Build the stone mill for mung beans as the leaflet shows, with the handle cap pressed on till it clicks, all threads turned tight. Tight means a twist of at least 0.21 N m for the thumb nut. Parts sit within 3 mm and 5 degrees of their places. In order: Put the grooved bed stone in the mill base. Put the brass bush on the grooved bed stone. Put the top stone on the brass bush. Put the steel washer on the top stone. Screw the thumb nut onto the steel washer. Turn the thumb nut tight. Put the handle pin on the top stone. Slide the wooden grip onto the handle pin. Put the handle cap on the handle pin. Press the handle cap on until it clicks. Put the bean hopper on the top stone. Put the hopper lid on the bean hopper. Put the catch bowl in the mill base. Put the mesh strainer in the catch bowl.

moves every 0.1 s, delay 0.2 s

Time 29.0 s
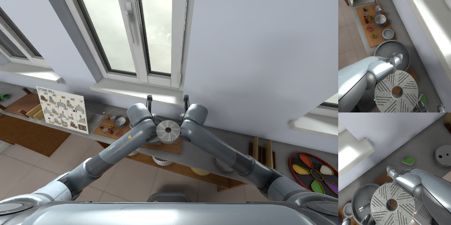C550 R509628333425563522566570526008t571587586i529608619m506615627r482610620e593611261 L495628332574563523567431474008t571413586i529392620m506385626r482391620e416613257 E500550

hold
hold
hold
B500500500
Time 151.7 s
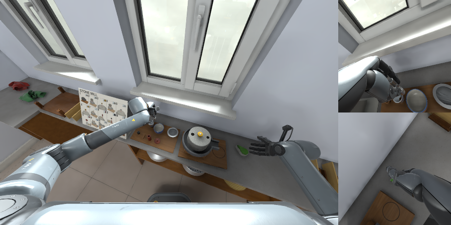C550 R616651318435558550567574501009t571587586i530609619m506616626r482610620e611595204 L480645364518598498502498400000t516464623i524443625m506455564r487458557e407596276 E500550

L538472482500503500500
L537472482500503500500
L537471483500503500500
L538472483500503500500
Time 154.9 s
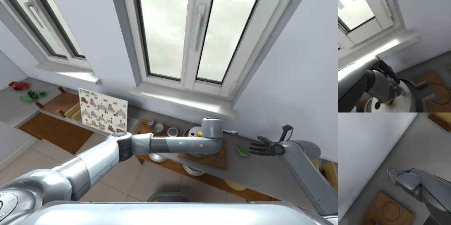C550 R616651318435558550567574501009t571587586i530609619m506616626r482610620e611595204 L561641327516599494482497402000t517465623i524443624m506455564r486457557e459599290 E500550

L499505500
L499505500
L500505500
L500505500
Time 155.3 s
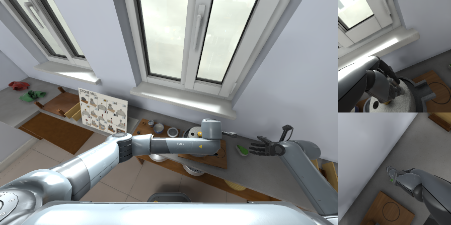C550 R616651318435558550567574501009t571587586i530609619m506616626r482610620e611595204 L561643328516598494482497402000t517465623i524443624m506455564r486457557e459600290 E500550

L500505500
L500504500
L500504500
L500504500
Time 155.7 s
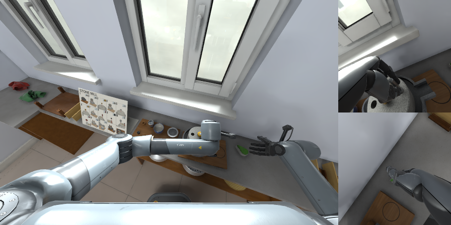C550 R616651318435558550567574501009t571587586i530609619m506616626r482610620e611595204 L561645328516598494482497402000t517465623i524443624m506455564r486457557e459600289 E500550

L499503500
hold
hold
L500501500
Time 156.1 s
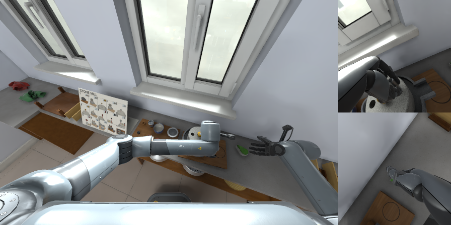C550 R616651318435558550567574501009t571587586i530609619m506616626r482610620e611595204 L561647328516598494482497402000t517465623i524443624m506455564r486457557e459601289 E500550

hold
Lt501492498i499507498
L500502500t501497499i500502499
Lt500501500i500499500
Lt500502500i500499500
Lt500502500i500498500
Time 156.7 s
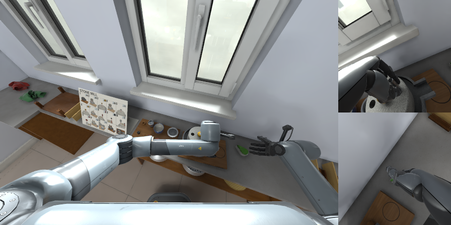C550 R616651318435558550567574501009t571587586i530609619m506616626r482610620e611595204 L561647328516598494482497402000t517465623i524443625m506455564r486457557e459601289 E500550

Lt500502500i500498500
L499499500t500505500i500494500m500500502r500501501
L498496500t500506500i501494500m500501505r500501505
L495491501i501495500m500502507r500503507
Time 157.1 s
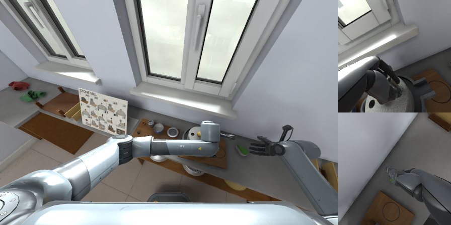C550 R616651318435558550567574501009t571587586i530609619m506616626r482610620e611595204 L561647328516598494482497402003t517467623i525441624m506455564r486457557e459601289 E500550

L492485502t500503500i500497500m500501507r500502507
L490481502m500500506r500501505e491495506
L490479502e490494507
L490479502e491495505
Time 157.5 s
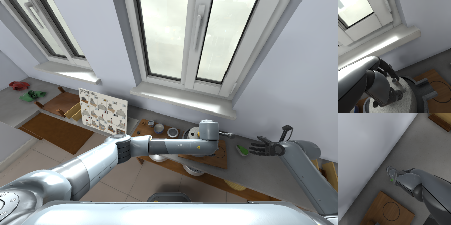C550 R616651318435558550567574501009t571587586i530609619m506616626r482610620e611595204 L559644328516598494482497402011t517473623i525434624m506457571r487460564e457601289 E500550

L491483501r500500501
L494489501
L497495501
hold
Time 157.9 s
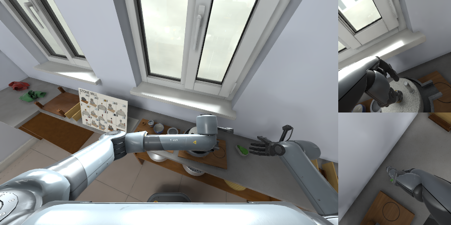C550 R616651318435558550567574501009t571587586i530609619m506616626r482610620e611595204 L554635329517598494482497402012t517474623i525434625m506456574r487460566e453599291 E500550

hold
L493503500500497499500t500504500i500496500
L484506501501494497500t500509500i501490500
L474510502501490495500t500511500i501489500
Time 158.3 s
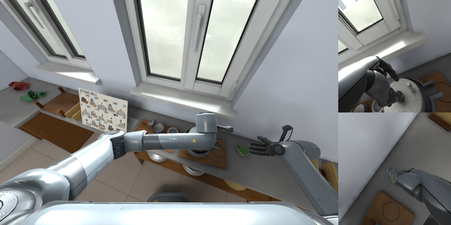C550 R616651318435558550567574501009t571587586i530609619m506616626r482610620e611595204 L554634329516598494482497402012t517474623i525434625m506456574r487460567e452598292 E500550

L466513502501487493500e469513486
L460514503502486492500
L458516503502485492500
L458516503501484493500
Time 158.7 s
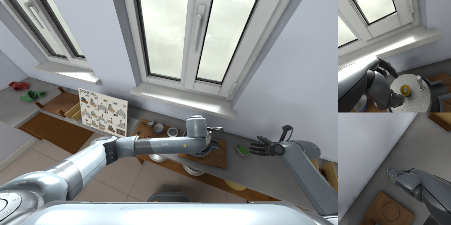C550 R616651318435558550567574501009t571587586i530609619m506616626r482610620e611595204 L543638330524597498496499400028t517484623i526423625m506456574r487460567e442603287 E500550

L458517503501484493500e468509475
L458516503502484492500e468506474
L458516503502484492500e471505472
L458516503501485492500e474504472
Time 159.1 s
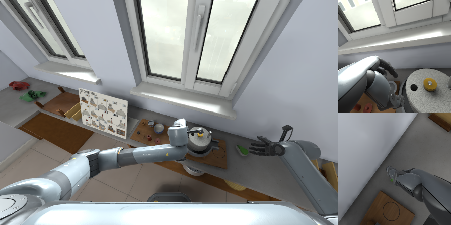C550 R616651318435558550567574501009t571587586i530609619m506616626r482610620e611595204 L525644331535593507520500402030t517485623i526422625m506456574r487460567e427608276 E500550

L458516503501485492500e476503472
L458517503502484492500e478502471
L459517503502484492500e481500472
L459517503502484492500e483499473
